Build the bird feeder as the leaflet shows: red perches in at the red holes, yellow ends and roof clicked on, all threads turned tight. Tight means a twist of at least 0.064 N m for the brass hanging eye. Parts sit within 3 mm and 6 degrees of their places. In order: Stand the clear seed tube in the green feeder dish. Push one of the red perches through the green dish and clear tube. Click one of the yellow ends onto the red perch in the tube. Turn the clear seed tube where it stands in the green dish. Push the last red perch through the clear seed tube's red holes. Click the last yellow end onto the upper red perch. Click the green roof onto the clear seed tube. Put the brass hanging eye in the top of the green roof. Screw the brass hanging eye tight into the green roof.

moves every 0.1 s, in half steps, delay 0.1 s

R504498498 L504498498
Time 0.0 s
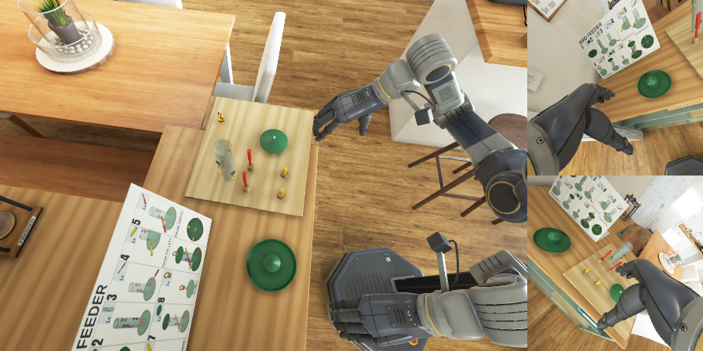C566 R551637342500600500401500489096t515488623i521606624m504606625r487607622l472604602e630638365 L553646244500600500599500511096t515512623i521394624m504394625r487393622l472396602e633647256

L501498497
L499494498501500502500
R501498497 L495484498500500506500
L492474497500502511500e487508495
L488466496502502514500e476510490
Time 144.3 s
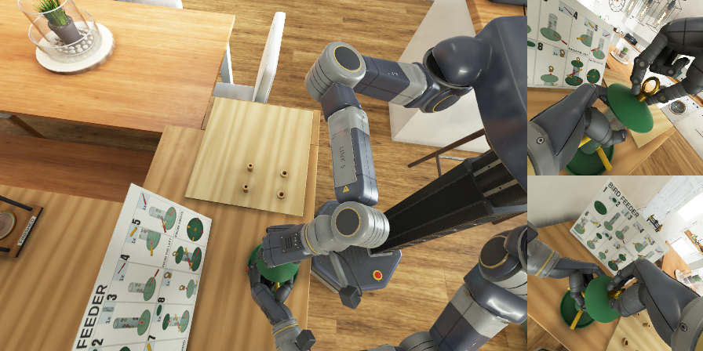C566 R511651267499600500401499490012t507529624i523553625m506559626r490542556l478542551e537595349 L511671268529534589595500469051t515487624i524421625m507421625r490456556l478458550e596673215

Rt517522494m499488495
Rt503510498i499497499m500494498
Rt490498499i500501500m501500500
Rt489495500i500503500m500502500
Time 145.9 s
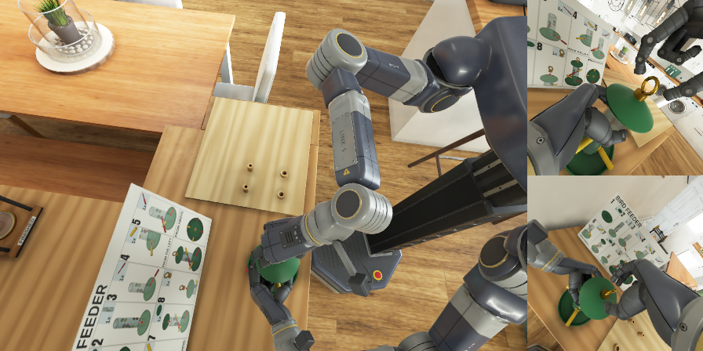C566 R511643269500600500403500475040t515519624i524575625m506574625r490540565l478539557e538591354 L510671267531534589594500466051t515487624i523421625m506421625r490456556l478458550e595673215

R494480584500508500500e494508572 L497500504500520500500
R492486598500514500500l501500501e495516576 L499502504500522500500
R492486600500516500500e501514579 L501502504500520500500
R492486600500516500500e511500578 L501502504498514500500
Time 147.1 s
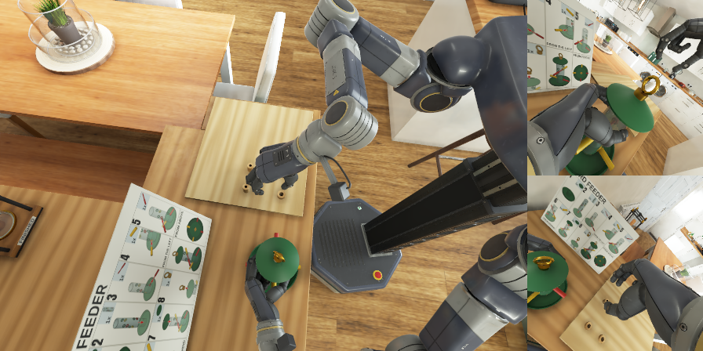C566 R507636305500600500400500490040t515519624i524574625m506574625r490540566l479539559e539593386 L510671268548534581586501448050t516487624i524422625m507421625r490456556l478458550e584666214

L504502499498488500500
L504502499500486500500
L504502501500486500500
hold
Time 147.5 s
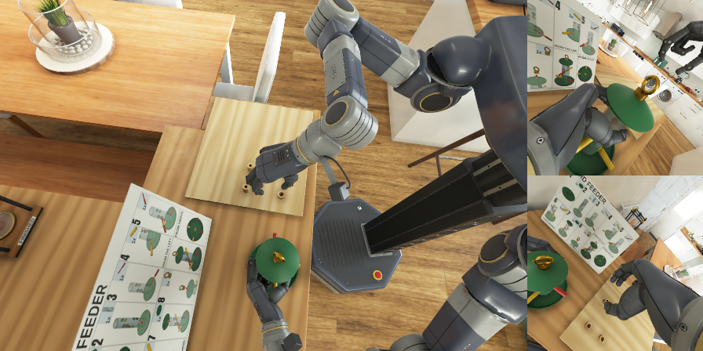C566 R507636305500600500400500490040t515519624i524574625m506574625r490540566l479539559e539593386 L510671267543534584589501454050t516487624i524421625m507421625r490456556l478458550e588669214

hold
L502502500498498498500t500486499i499506499m499507499
Lt500495500i500502500m500502500
Lt500501500i500499500m500499500
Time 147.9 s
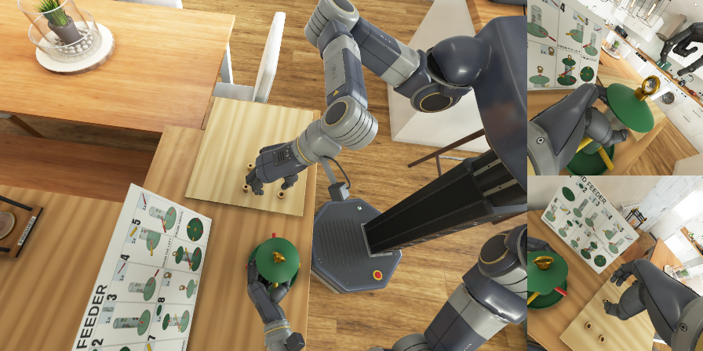C566 R507636305500600500400500490040t515519624i524574625m506574625r490540566l479539559e539593386 L510671267540534585591500458051t516487624i524421625m507421625r490456556l478458550e590670214

Lt500502500i500498500m500498500
L502500502500500500500t500503500i500497500m500497500
Lt500504500i500496500m500496500
Lt499508500i500492500m500492500r500502504l500502504
Lt499506500r500501503l500501503
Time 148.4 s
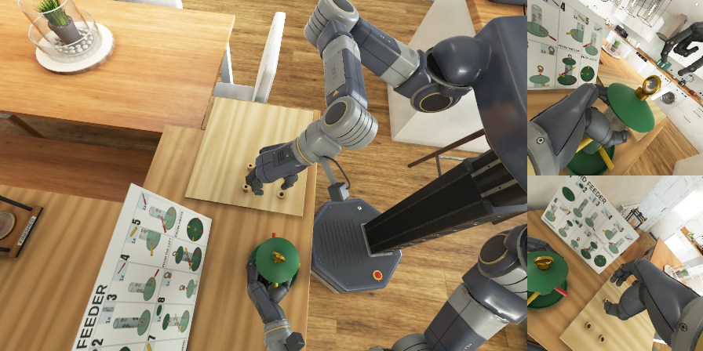C566 R507636304500600500400500490040t515519624i524574625m506574625r490540566l479539559e539593386 L510672267540534585591500458056t516490624i524419625m507418625r490456556l478458550e590670214

Lr500502507l501502506
Lr500501503l500501502
L501498496t499500500r500503504l501502504
L492488471500498500500r500502503
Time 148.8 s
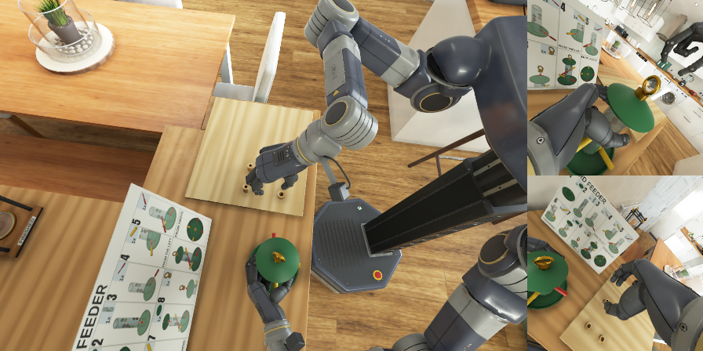C566 R507636305500600500400500490040t515519624i524574625m506574625r490540566l479539559e539593386 L510672267540534585591500458070t516496624i524411625m507411625r490459562l478460556e590670214

L483476445500496500500r500501503l501501503e485470478
L495472433500486500500e508480473
L512474431500478500500r500499501
L526474431500472500500r500499501l500499501
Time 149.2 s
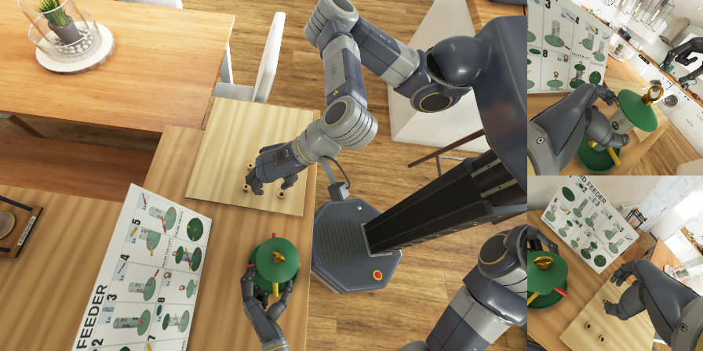C566 R507636305500600500400500490040t515519624i524574625m506574625r490540566l479539559e539593386 L508668259537534586592500461070t515496624i524411625m507411625r490461565l479462558e590666210

L529476437500470500500
R504498503 L519484464500480502500
L505494491
hold
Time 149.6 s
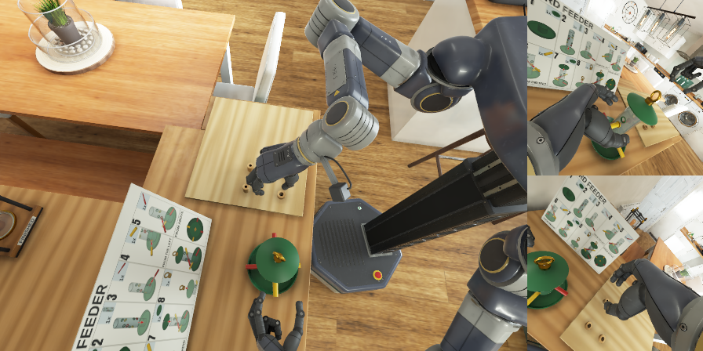C566 R508636304500600500400500490040t515519624i524574625m506574625r490540566l479539559e539593386 L512663244517534592598501481070t515496624i524411625m507411625r490460566l479461559e601670209

hold
hold
hold
L504498503
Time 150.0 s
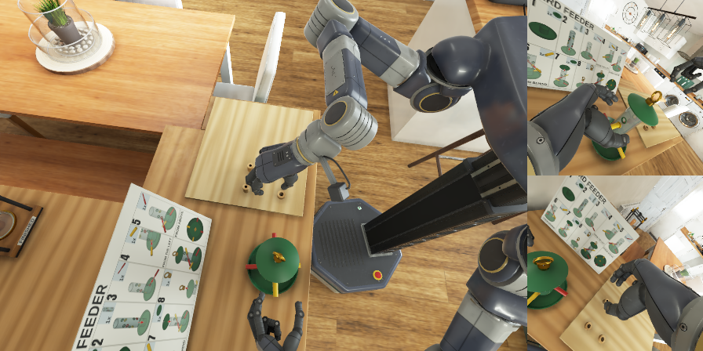C566 R507636304500600500400500490040t515519624i524574625m506574625r490540566l479539559e539593386 L511663244517534592598500481070t515496624i524411625m507411625r490460566l479461560e601670209

L503498505
hold
hold
hold
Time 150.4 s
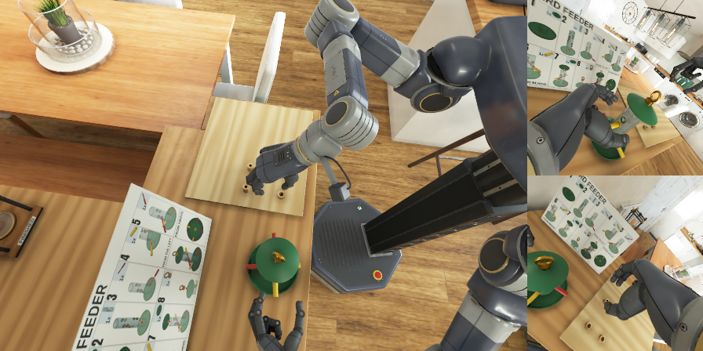C566 R507636304500600500400500490040t515519624i524574625m506574625r490540566l479539559e539593386 L512663244517534592598501481070t515496624i524411625m507411625r490460566l479461560e601670209

hold
hold
hold
hold
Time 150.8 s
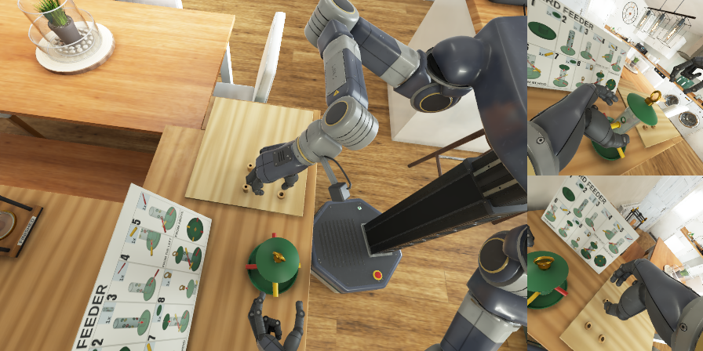C566 R507636304500600500400500490040t515519624i524574625m506574625r490540566l479539559e539593386 L512663244517534592598501481070t515496624i524411625m507411625r490460566l479461560e601670209

hold
hold
hold
hold
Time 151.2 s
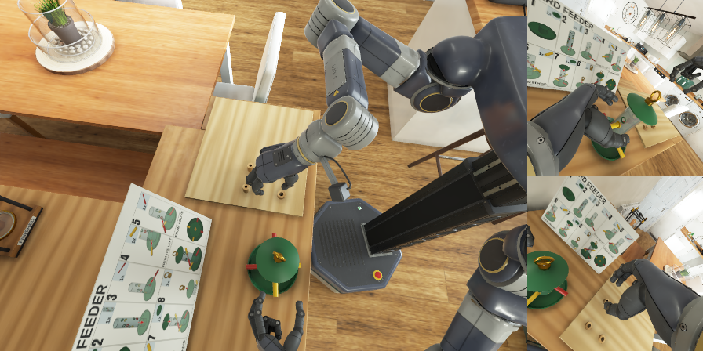C566 R507636304500600500400500490040t515519624i524574625m506574625r490540566l479539559e539593386 L512663244517534592598501481070t515496624i524411625m507411625r490460566l479461560e601670209

done
